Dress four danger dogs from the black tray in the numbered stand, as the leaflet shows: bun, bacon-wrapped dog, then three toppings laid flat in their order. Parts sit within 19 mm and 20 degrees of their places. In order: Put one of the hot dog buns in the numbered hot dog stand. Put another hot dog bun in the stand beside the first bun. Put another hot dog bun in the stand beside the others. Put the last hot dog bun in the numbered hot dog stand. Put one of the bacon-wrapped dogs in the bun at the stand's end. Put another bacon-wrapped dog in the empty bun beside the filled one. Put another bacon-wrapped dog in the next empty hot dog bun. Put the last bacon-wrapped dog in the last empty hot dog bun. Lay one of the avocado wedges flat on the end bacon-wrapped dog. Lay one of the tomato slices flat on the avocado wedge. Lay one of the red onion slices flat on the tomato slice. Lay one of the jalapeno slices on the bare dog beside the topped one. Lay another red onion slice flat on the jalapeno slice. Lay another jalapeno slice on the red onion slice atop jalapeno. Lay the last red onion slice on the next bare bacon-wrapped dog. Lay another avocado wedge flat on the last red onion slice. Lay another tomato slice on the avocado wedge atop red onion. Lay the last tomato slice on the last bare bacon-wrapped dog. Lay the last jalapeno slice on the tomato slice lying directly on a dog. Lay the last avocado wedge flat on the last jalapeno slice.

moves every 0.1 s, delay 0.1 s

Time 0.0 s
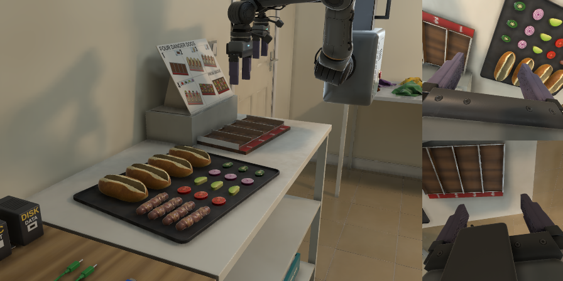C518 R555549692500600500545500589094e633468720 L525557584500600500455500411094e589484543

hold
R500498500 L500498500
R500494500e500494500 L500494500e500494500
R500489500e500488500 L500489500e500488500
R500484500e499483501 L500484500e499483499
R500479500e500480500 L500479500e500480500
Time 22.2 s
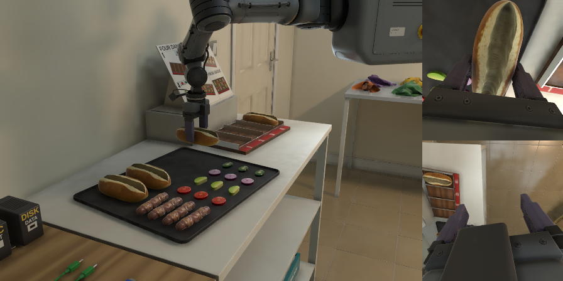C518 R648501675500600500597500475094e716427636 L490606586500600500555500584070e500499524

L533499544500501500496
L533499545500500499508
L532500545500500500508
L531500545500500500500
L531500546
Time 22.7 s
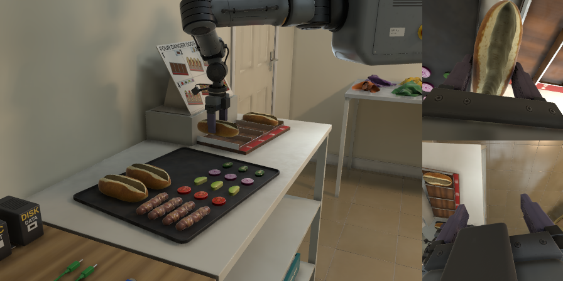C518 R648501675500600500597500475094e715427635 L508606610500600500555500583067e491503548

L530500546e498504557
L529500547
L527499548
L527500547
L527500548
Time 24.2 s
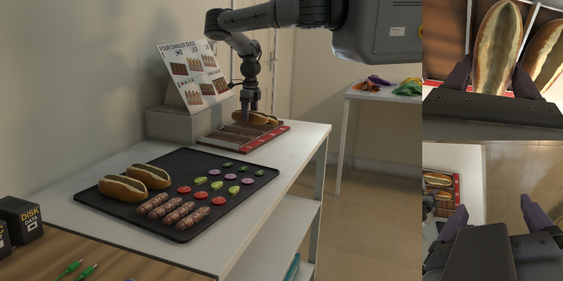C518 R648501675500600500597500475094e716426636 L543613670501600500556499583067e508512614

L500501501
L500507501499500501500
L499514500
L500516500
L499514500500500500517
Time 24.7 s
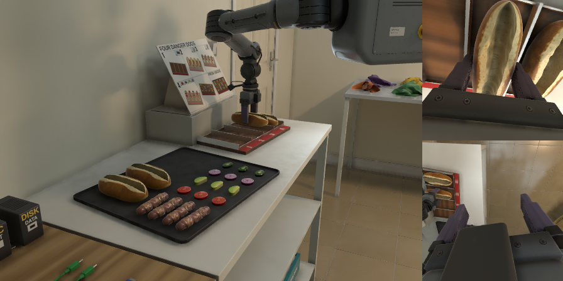C518 R649501675500600500597500475094e716426636 L542617671500600499556501583067e509514615

L500507500
L500502500
hold
hold
hold
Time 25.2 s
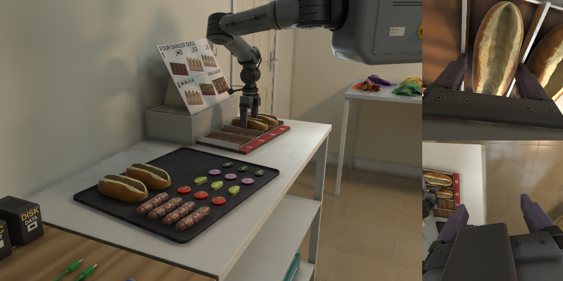C518 R648501675500600500597500475094e716426636 L542620671500600500556500583084e510515615

hold
hold
L500485500
L497472497500500500505
L487469486
L478475471
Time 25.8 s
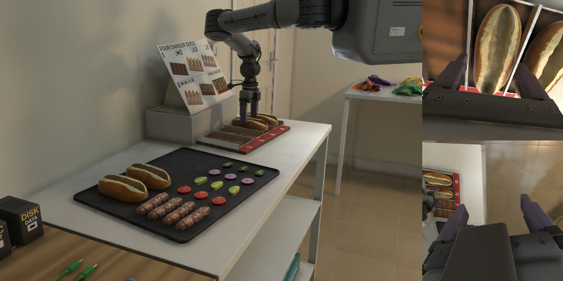C518 R648501676500600500597500475094e716427636 L540611668500600500556500583087e506511611

L471485461500501500500
L468495458
L468500456500501500500
L468500456
L467500457500501500500
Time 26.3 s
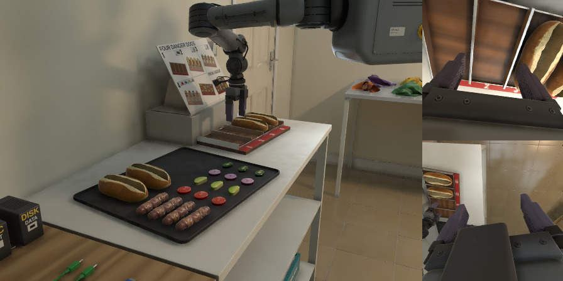C518 R648501675500600500597500475094e716427636 L523607645500600500557500582089e493507586

L467500457499502500500
L467500456
L467500456500501500500
L467500456
L467500457500501500500
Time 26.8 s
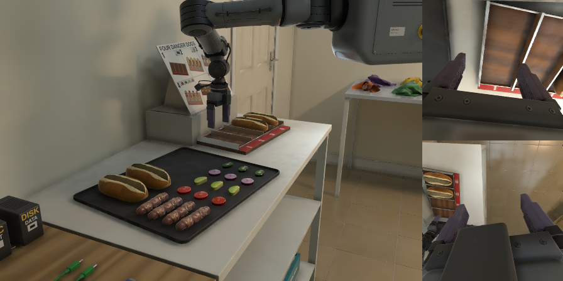C518 R648501675500600500597500475094e716427636 L505606621500600500559500581089e490504557

L467500458
L467499457500501500500
L467499456e512495458
L467500457500501500500e513497462
L467500457500502500500e514497466
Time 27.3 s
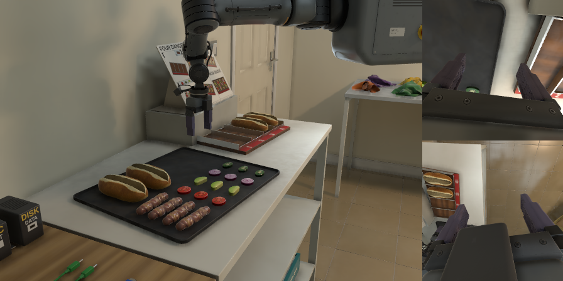C518 R648501675500600500597500475094e716427635 L486606597500600500561500579089e495501534

L467500457e513496470
L467500456e512496473
L467500456500501500500
L467499457
L467499457500501501500
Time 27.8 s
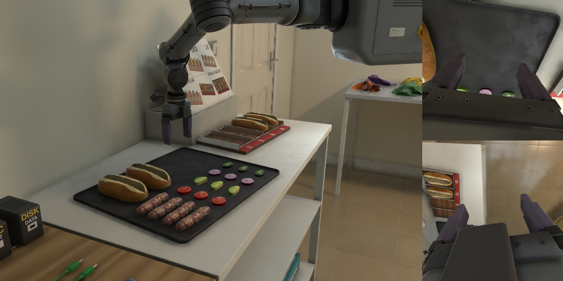C518 R648501675500600500597500475094e716427636 L470606576500600500563499578089e501499522

L467500456499501501500e507498488
L467500457499501500500
L468499459500501500500
L471499462
L477500469500501501500
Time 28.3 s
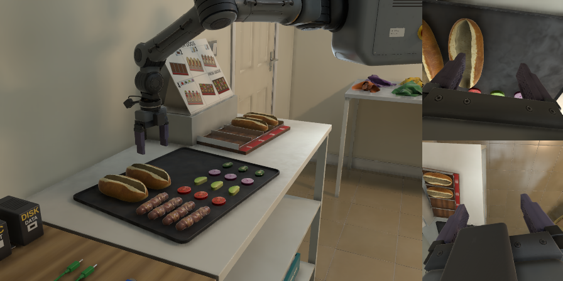C518 R648501675500600500597500475094e716427635 L451606551500600500564500577089e504496517

L484500479
L492500489
L497500496
hold
hold
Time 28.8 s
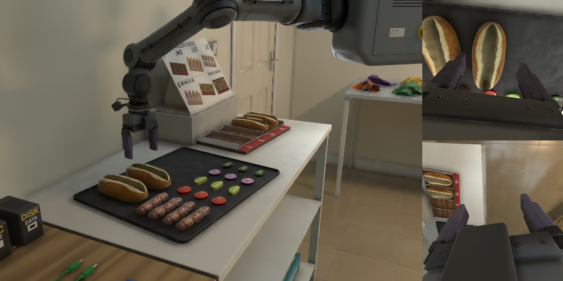C518 R648501675500600500597500475094e716427635 L446606544500600500565500576089e503496518

L505510495500499499500
L511521488500498499500e502506497
L513530486500497500500e502509497
L511534488500496500497e498510502
L506530494e495509508
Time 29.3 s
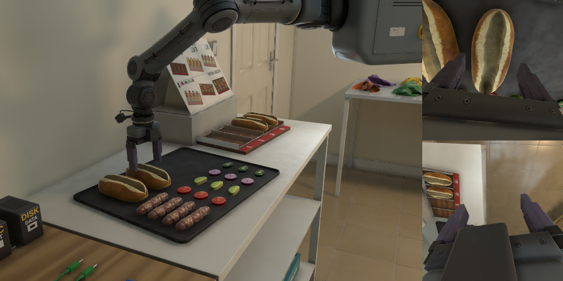C518 R648501675500600500597500475094e716426636 L451618539501600500561500579089e503499518

L502523498e495510508
L500513499500500500496e496506506
hold
L500500499500500501497
hold
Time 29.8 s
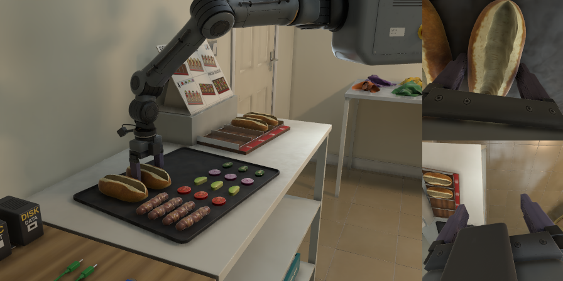C518 R648501675500600500597500475094e716427636 L451624539500600500561500579082e502502520

L500500500500500500497
hold
L500500500500500500497
hold
hold
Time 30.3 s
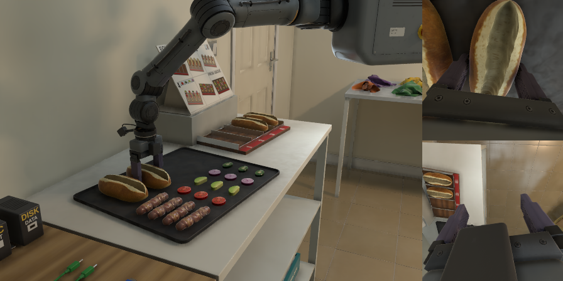C518 R648501675500600500597500475094e716427636 L451624539500600500561500579078e502502520

L500500500500500500497
hold
hold
L500500500500500500497
L499499500
hold
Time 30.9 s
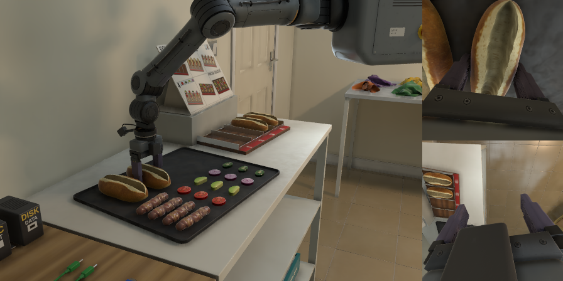C518 R648501675500600500597500475094e716427636 L451624539500600500561500579074e502502520

L500500500500500500497
hold
L500500500
L499495500500500500497
L499487500499500500496
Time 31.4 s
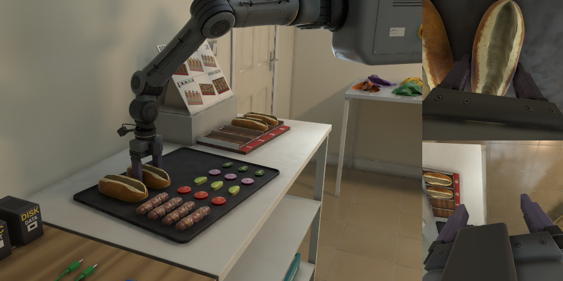C518 R648501675500600500597500475094e716427636 L451624539500600500561500579071e502502520

L502475501
L505463504
L513463513500499500500e514487480
L524473527e512494485
L534486538500499499497e507498491
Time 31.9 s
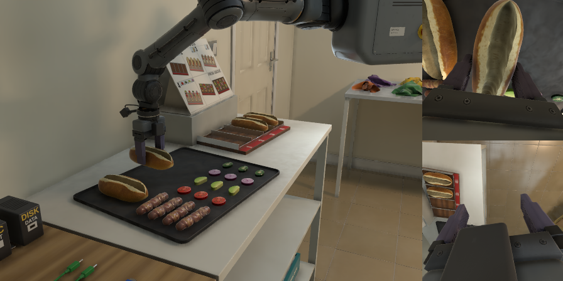C518 R648501675500600500597500475094e716426636 L457607545500600499560501580069e508495511

L537495541500499499496e502501497
L537499541500500500508e498503503
L536500543501500500508e495505507
L536500543
L535500544500499499500
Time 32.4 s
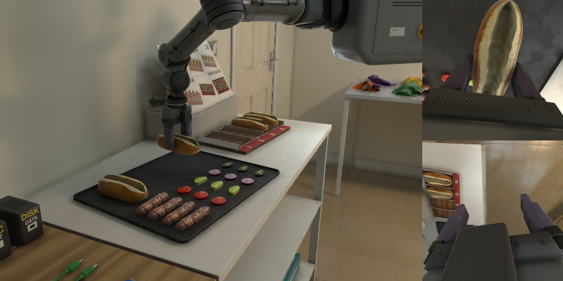C518 R648501675500600500597500475094e716427636 L475606565500600500560501580066e508497512

L534500544
L533500545
L533500545501499500500
L532500545
L531500546
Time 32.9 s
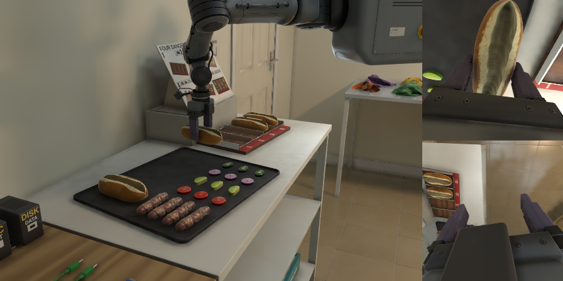C518 R648501675500600500597500475094e716427636 L495606592500600500558500581066e497500529

L530499547
L530499548500499499500
L529500547
L528500548
L527499549e496504559
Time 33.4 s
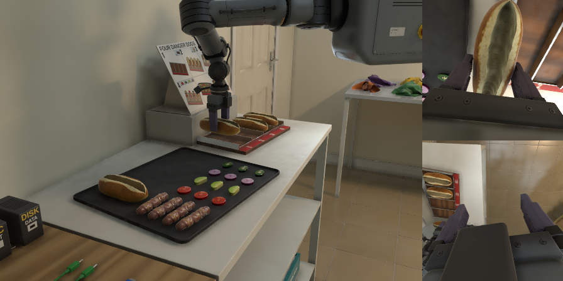C518 R648501675500600500597500475094e715427636 L510606615501600500557500582066e491503550

L526500549500499500500
L524499550
L524502547
L523505545
L517511536500499500500
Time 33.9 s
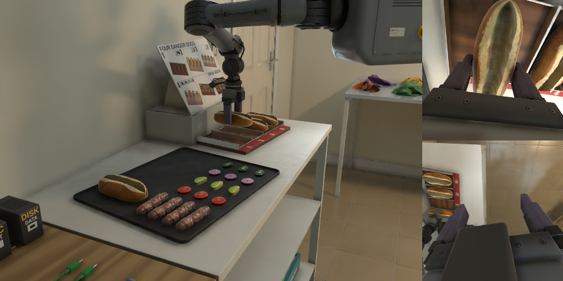C518 R648501675500600500597500475094e715427635 L524607642501600500556500583066e492505581

L510517521
L504516509
hold
hold
hold
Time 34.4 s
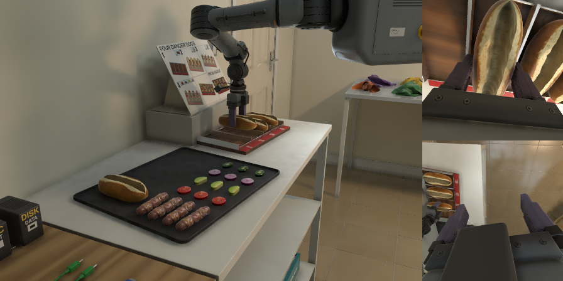C518 R648501675500600500597500475094e715427635 L528613651501600500556500583066e496509594

hold
L500508500500500501500
L500515500
L501517499
L500514500501500500518
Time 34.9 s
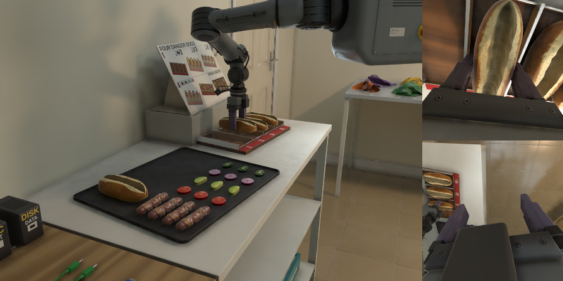C518 R648501675500600500597500475094e716427636 L528618650500600500556501583066e497512595

L500508500
hold
hold
hold
hold
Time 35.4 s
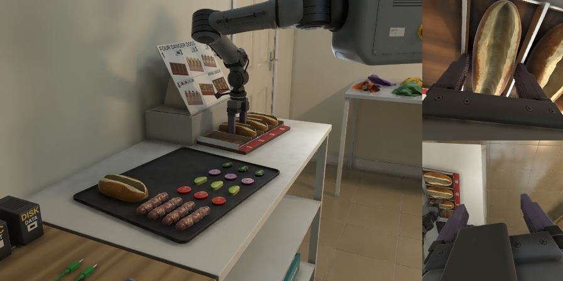C518 R648501675500600500597500475094e716427636 L528620650500600500556500583084e497512595

hold
hold
L500485500e498489499
L497471497499500500505e495484493
L487469485e490483478
L477476469e486487460
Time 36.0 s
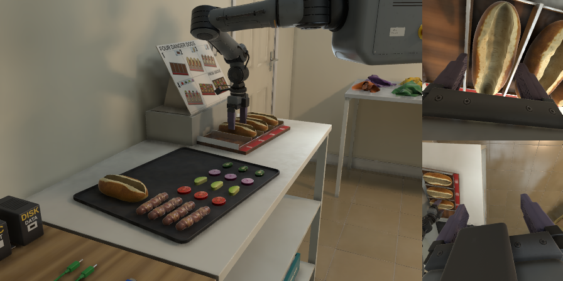C518 R648501676500600500597500475094e716427636 L527612649500600500556500583084e495507591

L470486459e486490449
L468495457500500500500
L467499456
L466500455
L467500455
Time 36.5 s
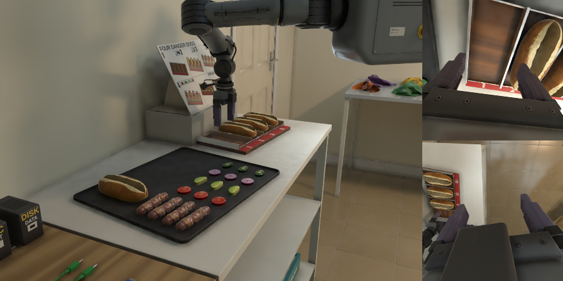C518 R648501675500600500597500475094e716427636 L512606629500600500556500583089e490504568

L467500456
L467500456
L466500456
L466500455
L466500455e514497462
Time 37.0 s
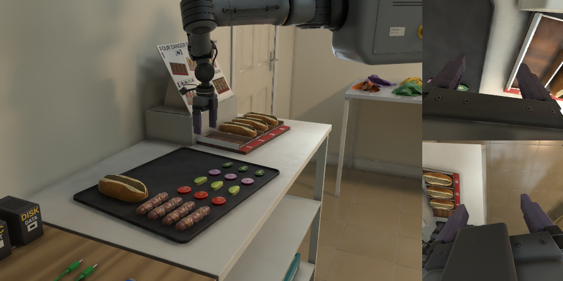C518 R648501675500600500597500475094e716427636 L491606602500600500556500583089e494501536

L466499456e514500466
L467499457
L467500456
L466500455500501500500
L466500455
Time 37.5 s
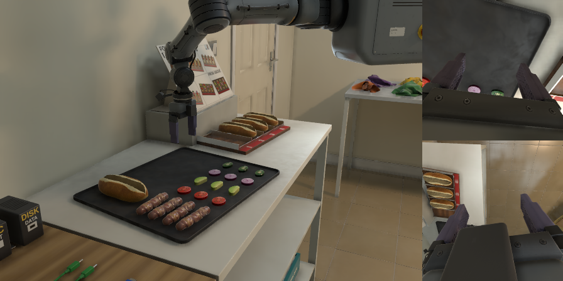C518 R648501675500600500597500475094e716427636 L473606578500600500556500583089e502499520

L466500456e508497486
L467500456e507500490
L467499456e504499492
L466499455
L466500456
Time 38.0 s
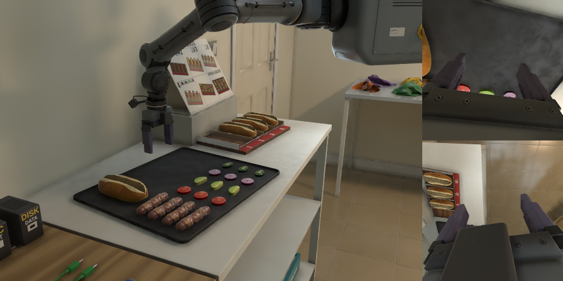C518 R648501675500600500597500475094e716427636 L456606556501600500557500582089e504498516

L467500456
L467499457
L468500457e491505514
L470500461e489509517
L476500469
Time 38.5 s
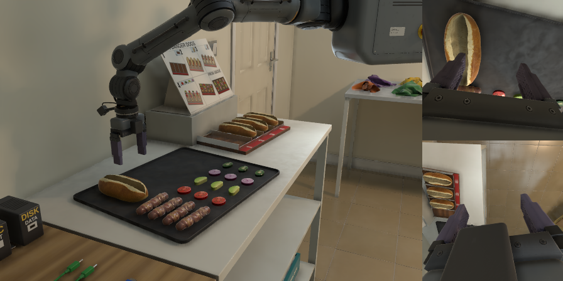C518 R648501675500600500597500475094e716427636 L436606529501600500556499583089e500499523

L482499478
L491500488
hold
hold
L500500500
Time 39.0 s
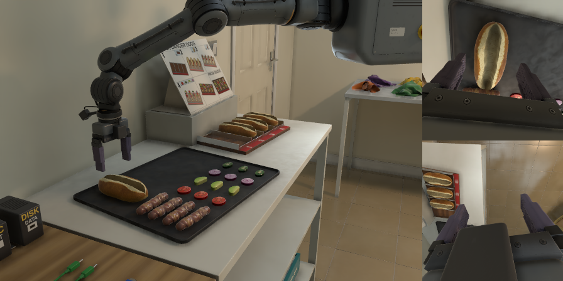C518 R648501675500600500597500475094e716427636 L430606522500600500557500583089e498501527

L501502499
L506510495
L512520491500498501500
L514529490500497501500
L512533491500497500497
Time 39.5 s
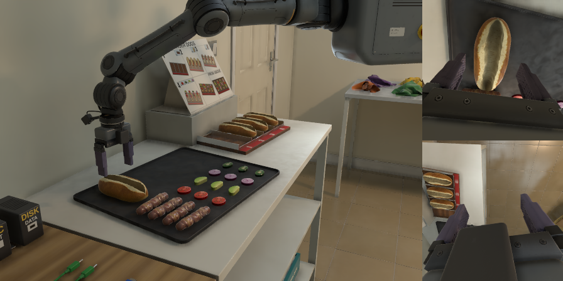C518 R648501675500600500597500475094e716427636 L432610519500600500555500583089e499501525

L505526496500499501496e497504508
L500516498e493496514
L499511499e491495519
L503510500500499499497e493499517
hold
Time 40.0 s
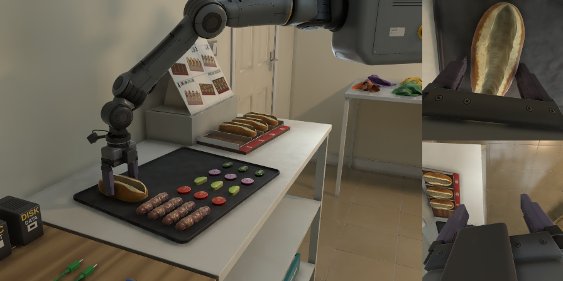C518 R648501675500600500597500475094e716426636 L435623517499600499554501584082e496503533

L501502500500500500497
hold
L500500500500500500497
hold
hold
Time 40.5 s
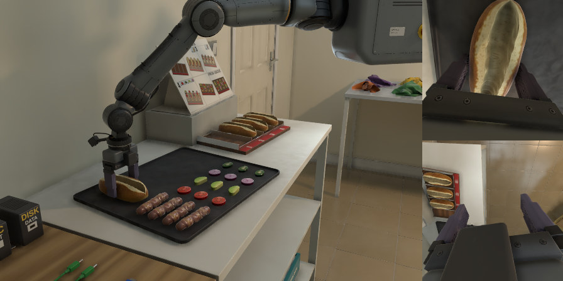C518 R648501675500600500597500475094e716426636 L436624517500600499553501585078e495503533

L500500500500500501497
hold
hold
L500500500500500500497
L500496500500500499500
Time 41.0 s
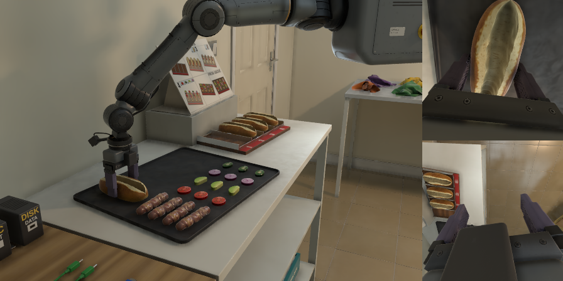C518 R648501675500600500597500475094e716426636 L436624517499600499553501585075e496502533

L500488500501500499500
L502477502501500499497
L506468506
L513467515e510467483
L525477528500501500497e512468483
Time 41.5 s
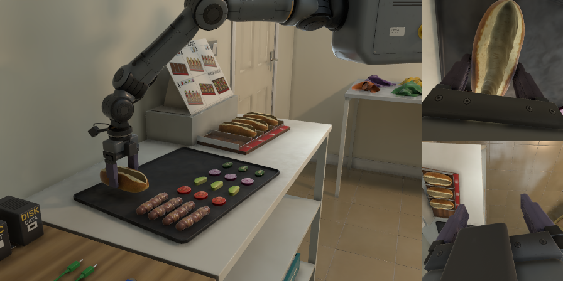C518 R648501675500600500597500475094e716427636 L438613519500600500553500585072e499492525

L534488538e512476484
L537495542
L537497542
L537498542500500499497
L536499543500500499496
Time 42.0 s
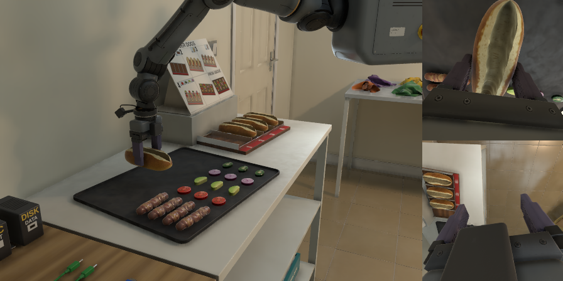C518 R648501675500600500597500475094e716427636 L457608540500600500554500584069e504482519

L535499543500501500508e501501498
L534499544500501500508e499505500
L533499545
L532499545
L532498545
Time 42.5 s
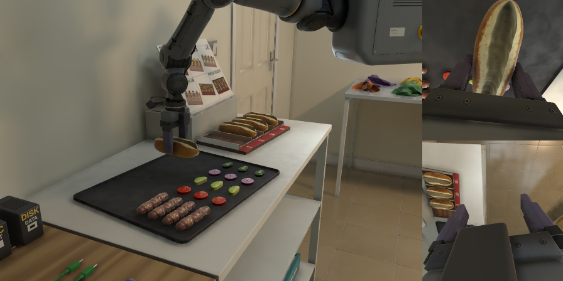C518 R648501675500600500597500475094e716427636 L476607564500600500554500584067e503484521

L531499546
L530499547
L530499547501501499500
L529498548
L527499548
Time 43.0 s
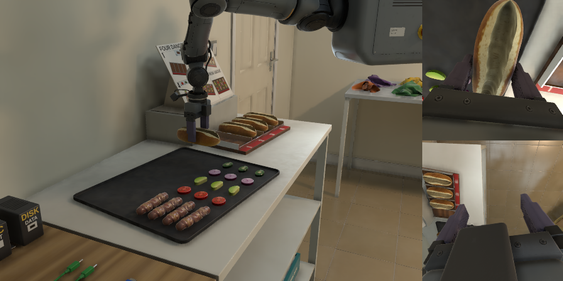C518 R648501675500600500597500475094e715427636 L493606589500600500555499584067e496493532

L527500548
L527500548
L525500549500501500500
L524501549
L523504547e497521548
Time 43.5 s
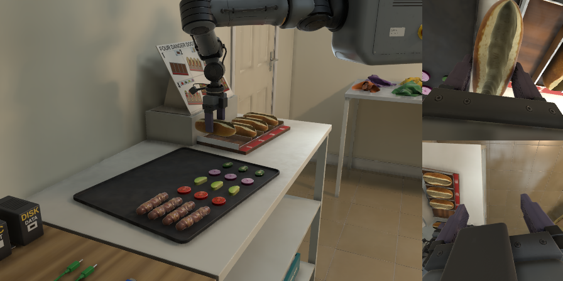C518 R648501675500600500597500475094e715427636 L506606613501600501556499583067e491504549

L518509539
L510515525
L505518510
L502510503
hold
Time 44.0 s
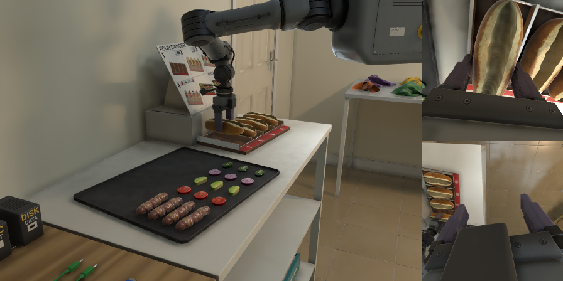C518 R648501675500600500597500475094e716427636 L514613630501600500556499583067e491513568

hold
hold
L500507499499500501500
L500515499
L500517499
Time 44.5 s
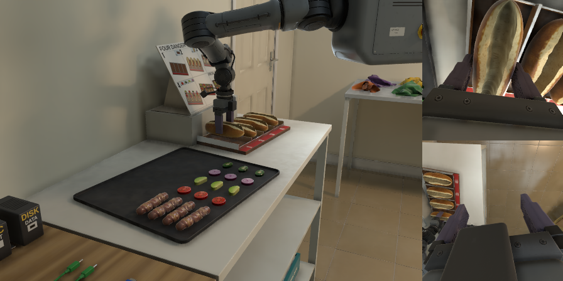C518 R648501675500600500597500475094e716427636 L514616630500600500556500583067e491515569

L500513499500500500517
L500507500
L500502501
hold
hold
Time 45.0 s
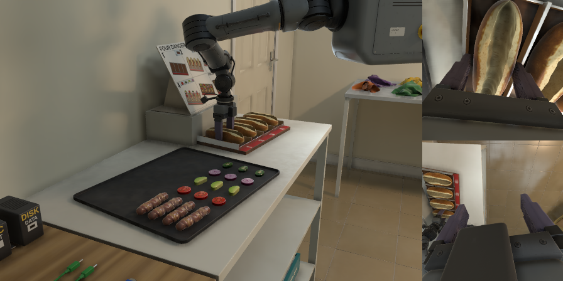C518 R648501675500600500597500475094e716427636 L514620630500600500556501583080e492516570

hold
hold
hold
L500485500
L499471497500500500460
L492469482501495500460
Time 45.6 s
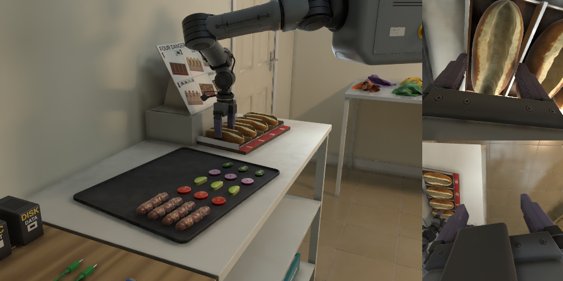C518 R648501676500600500597500475094e716427636 L514613630500600500556500583084e491513568

L486476465500490500460
L481486454499486500500
L480495451500484499469
L480500448500483499500
L479500448500483500500
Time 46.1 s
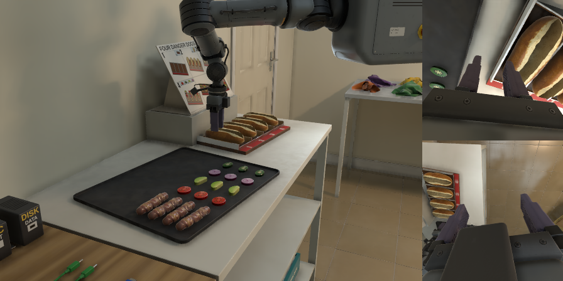C518 R648501675500600500597500475094e716427636 L504607606500600500532500595038e492500543

L479500449500483500500e513476459
L479500449500483500500e516478461
L480500449500484500500e518478463
L479500448500484500500
L479499449500483500500
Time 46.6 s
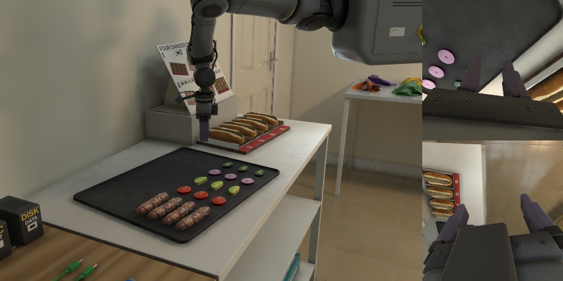C518 R648501675500600500597500475094e716427636 L494607580500600500504500600038e499490526

L479499449500483500500
L480500449500484500500
L479500449500483500500e518488479
L479500449500483500500e516492482
L479500449500483500500e515493484
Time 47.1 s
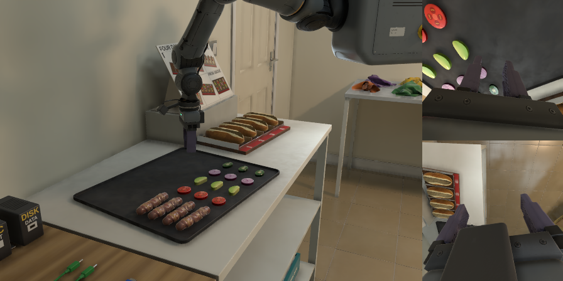C518 R648501675500600500597500475094e716427636 L482606552500600500472500596038e509480513

L479499449500484500500
L479499449500484500500
L479500449499483500500
L479500450499483500500
L479499449500484500500e506506492
